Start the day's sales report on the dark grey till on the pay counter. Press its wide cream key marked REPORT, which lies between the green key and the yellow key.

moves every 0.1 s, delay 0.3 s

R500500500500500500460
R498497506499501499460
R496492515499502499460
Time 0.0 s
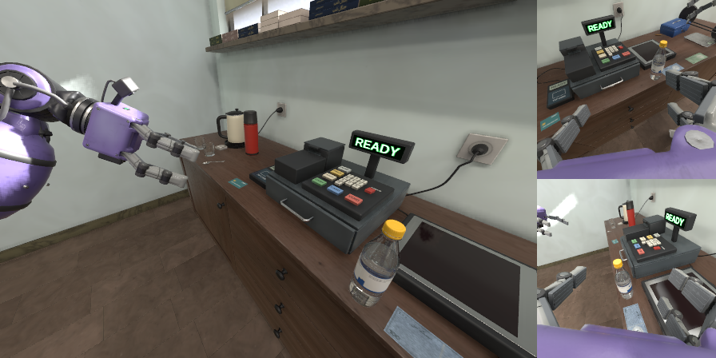C530 R595540281455539580588536532128e621583181 L461540340582553520531489406128e383565272

R492489528498504498500
R488487541496505497500
R486488549496506496460
R485492552496507495460
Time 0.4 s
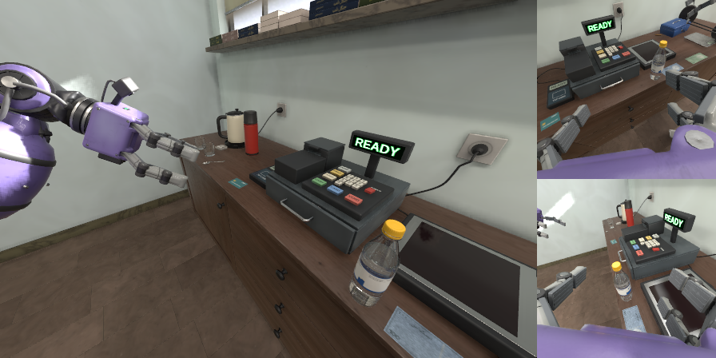C530 R593537286457540581589535530126e624579182 L461540340582553521531489406128e383565272

R484497552496507495460
R484500552496507496460
R484502552497507496460
R484505552497507496460
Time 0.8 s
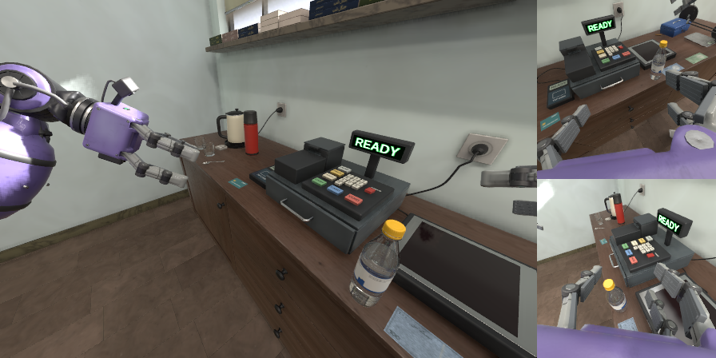C530 R587533307467549581593531519088e637556194 L461540340582553521531489406128e383565272

R485508552496507496460
R485510551496507496460
R485512551496507496460
R485513551497507495474
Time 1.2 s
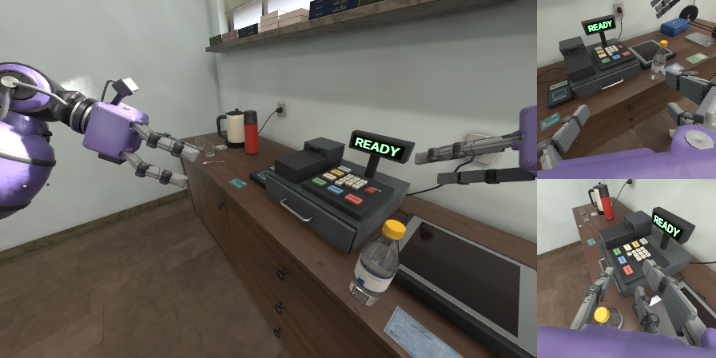C530 R580535330478556580596526509047e643535217 L461540340582553521531489406128e383565272

R485514550497507495500
R486516550496507496500
R487518549496507496500
R487519549496507496500
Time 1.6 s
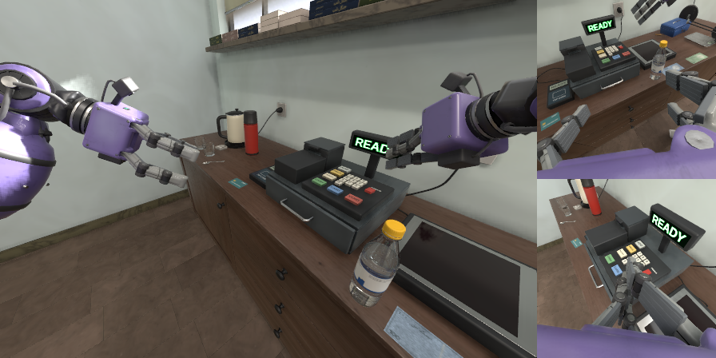C530 R573541352489562578598520498000e639521243 L461540340582553521531489406128e383565272

R487520549496507495500e468489550
R488522548496507495500
R489525547496507496500
R490525547497507496500
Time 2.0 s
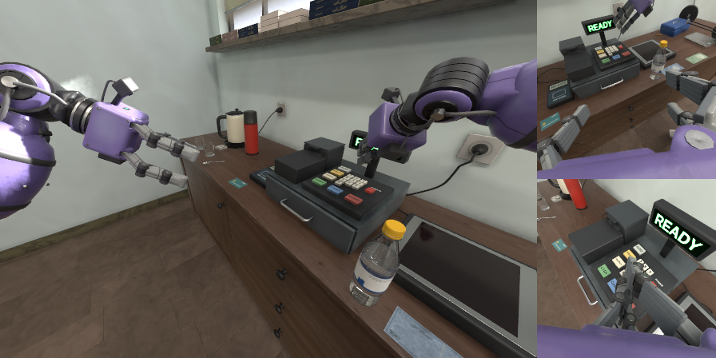C530 R567549373501568573598513487000e628511266 L461540340582553521531489406128e383565272

R491527544497506496500
R493528541496506496500
R496524533497505496500e467510528
R498518522499504497500
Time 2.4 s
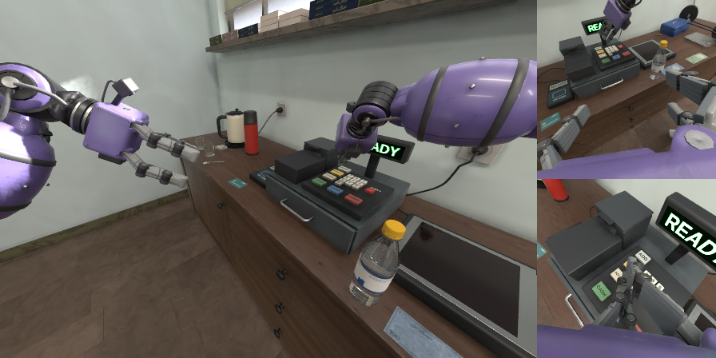C530 R562560394512572568597506476000e611509286 L461540340582553521531489406128e383565272

R500511511
R501503504
R501499501500500500500
hold
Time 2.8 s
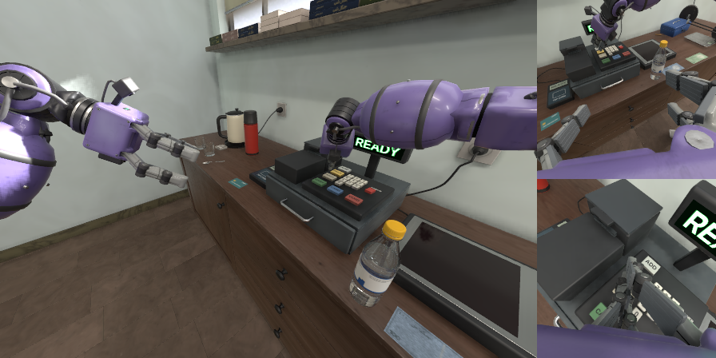C530 R560569406520575564595500470000e597513298 L461540340582553521531489406128e383565272

hold
hold
hold
hold
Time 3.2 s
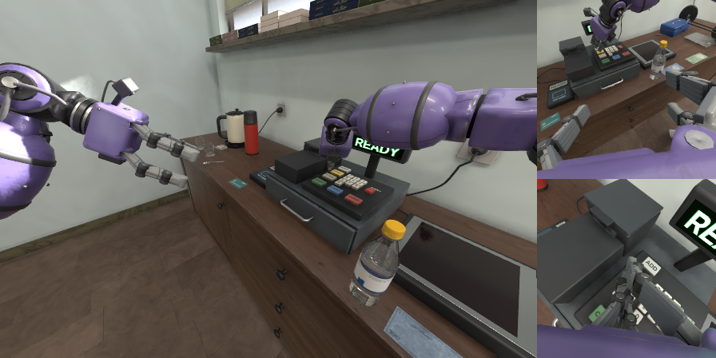C530 R560570407520575563595500470000e596513299 L461540340582553521531489406128e383565272

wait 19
R500501500
R501503499
R501505499
R501506499
R500506499
R500505499
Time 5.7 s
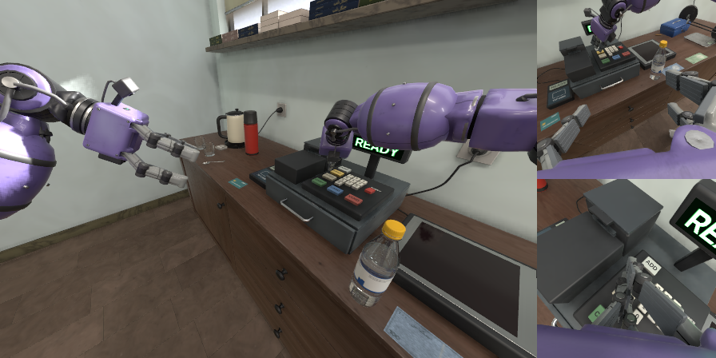C530 R560571407520575563595500470000e596513299 L461540340582553520531489406128e383565272

R500505499
R501506499
R501506500
R500506500
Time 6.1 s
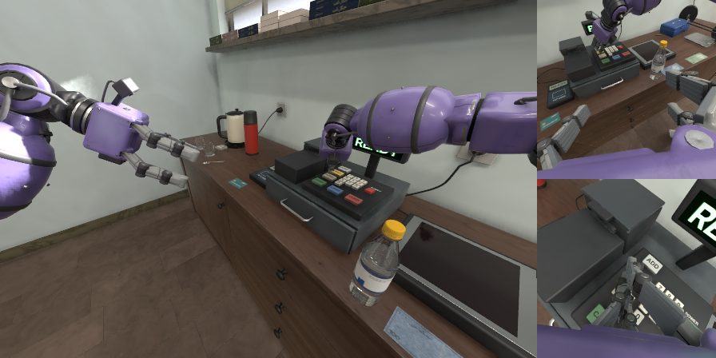C530 R560573406520575564595500470000e596514299 L461540340582553520531489406128e383565272

R500505500
R500505500
R500505500
R500506500
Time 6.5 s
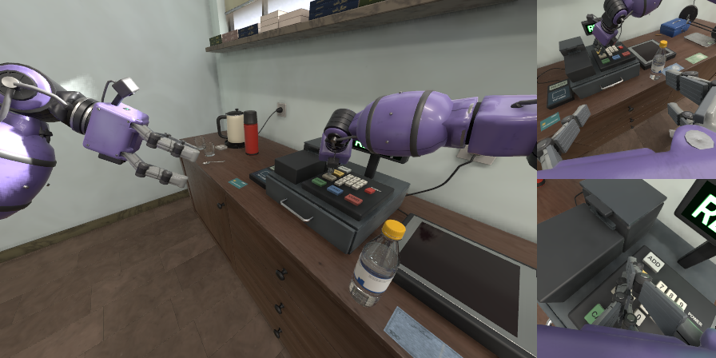C530 R560576406520575563595500470000e596514299 L461540340582553520531489406128e383565272

R500506500
R500508500
R500510500
R500501501
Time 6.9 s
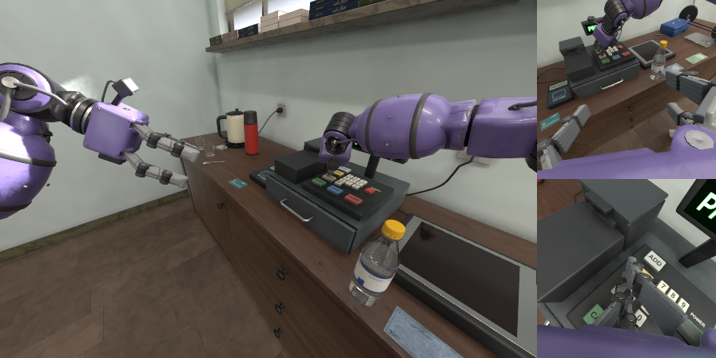C530 R560577406520574564595500470000e596515300 L461540340582553521531489405128e383565272

hold
hold
hold
hold
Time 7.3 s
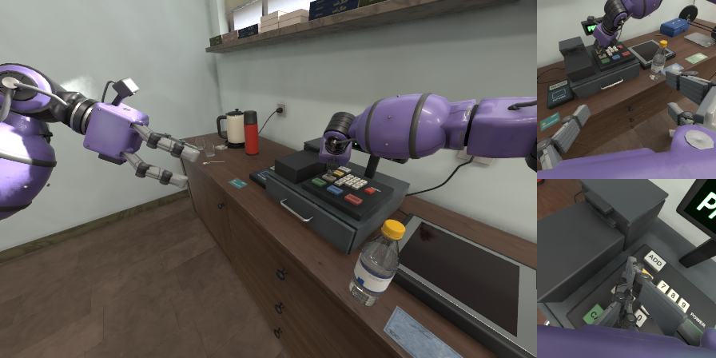C530 R560577406520575564595500470000e596515300 L461540340582553520531489406128e383565272

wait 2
R499491498
R498479495500500500540
R496466489500500500540
R495458483500500500540
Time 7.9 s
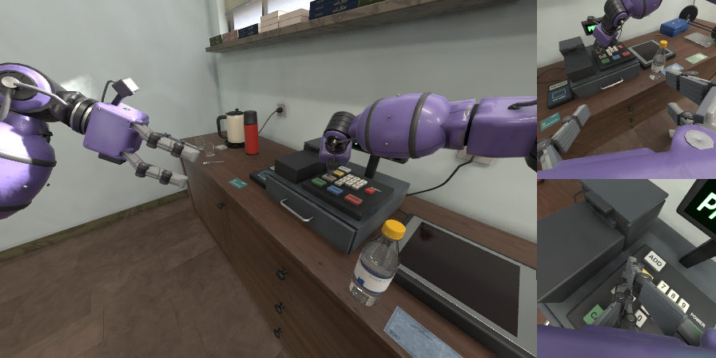C530 R560577406520575564595500470000e596515300 L461540340582553521531489405128e383565272

R493456477500500500540e510486488
R492459473500500500540e510488488
R491463473500500500540e508487488
R492468475499500500540e506489490
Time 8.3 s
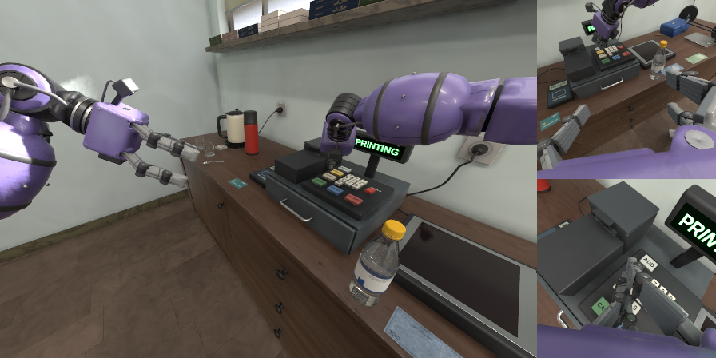C530 R559564402520574564595500470000e598509296 L461540340582553520531489405128e383565272

R493476482499500500540
R496486488500501500540
R498494494500501500540
R500498499500500500528
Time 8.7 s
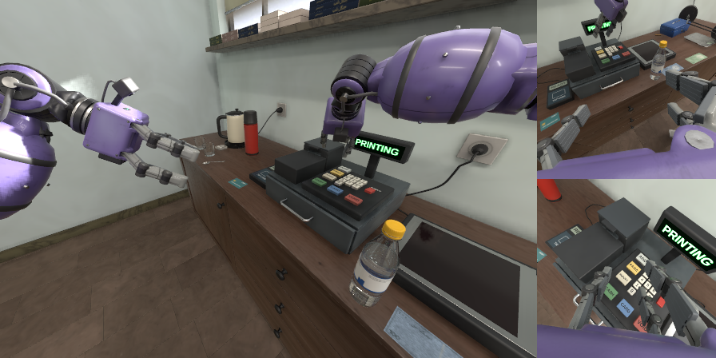C530 R555547390520574564595500470062e602504291 L461540340582553520531489405128e383565272

hold
hold
hold
hold
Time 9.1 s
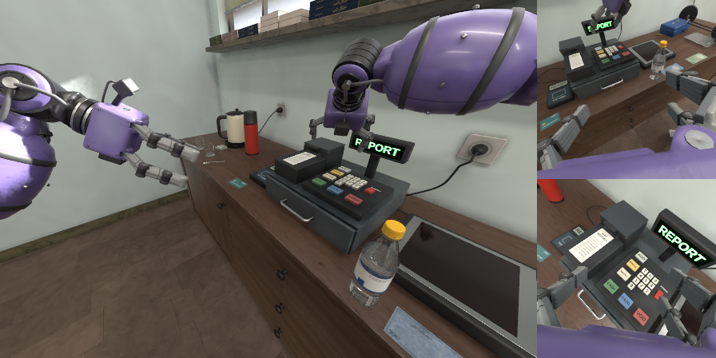C530 R554543387520574564595500469126e603502290 L461540340582553520531489405128e383565272

hold
hold
hold
hold
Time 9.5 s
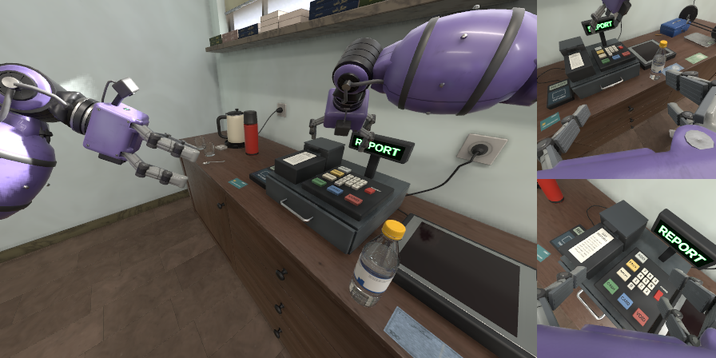C530 R554544387520574564595500470128e603502290 L461540340582553520531489406128e383565272

hold
hold
hold
hold
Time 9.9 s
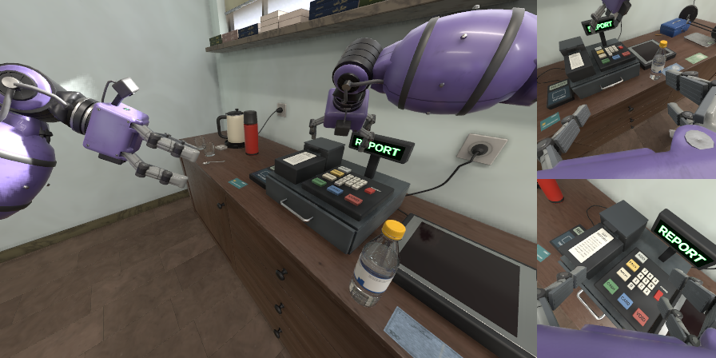C530 R554544387520574564595500470128e603502290 L461540340582553520531489406128e383565272

done
